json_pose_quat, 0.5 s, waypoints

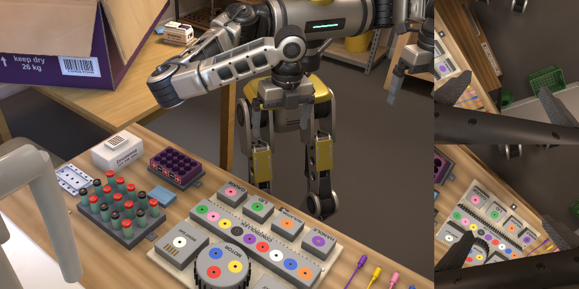R 344 -211 255, 0 0 -100, 0 100 0, 110. L 392 97 322, 0 0 -100, 0 100 0, 110. Base. Camera 1037 -560 797, -76 21 -62, 26 96 1
{"right": {"position": [0.344, -0.211, 0.255], "rotation": [0.000, 0.000, 1.000, 0.001], "gripper": 0.110}, "left": {"position": [0.392, 0.097, 0.322], "rotation": [0.001, 0.001, -1.000, 0.000], "gripper": 0.110}, "base": [0.000, 0.000, 0.000]}

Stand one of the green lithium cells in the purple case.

{"right": {"rotation": [0.000, 0.000, 1.000, 0.000]}, "left": {"position": [0.391, 0.097, 0.322], "rotation": [0.000, 0.001, -1.000, 0.000]}, "base": [0.000, 0.000, -0.252]}
